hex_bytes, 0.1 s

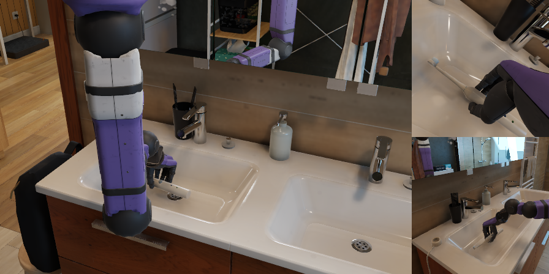R -149 806 1163, -11 99 5, 41 0 91, 22, tips 17 25 122, 21 62 123, 4 61 123, -13 60 120, -27 59 108. Base. Camera 1626, 0 49 87, 100 -1 0

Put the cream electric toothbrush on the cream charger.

8067FF7B9800800800ED3800800800800800800800800800800800800800800800800800800
